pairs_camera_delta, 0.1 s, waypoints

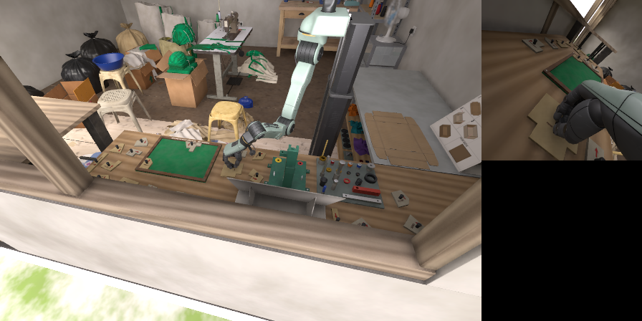R -42 25 1198, 2 71 70, -99 -7 11, 6, tips 20 43 149, 31 67 150, 8 68 150, -13 48 75. Base. Camera 886, -2 -71 -70

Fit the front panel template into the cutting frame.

position x=-1 y=+0 z=+0 rotation rx=-0.3 ry=+0.4 rz=+0.6 grip=-6 thumb thumb_x=+0 thumb_y=+8 thumb_z=-2 index index_x=-1 index_y=-3 index_z=-1 middle middle_x=+0 middle_y=-4 middle_z=-2 ring ring_x=+0 ring_y=+0 ring_z=-3 | base forward=-1 left=+0 turn_left=+0.0
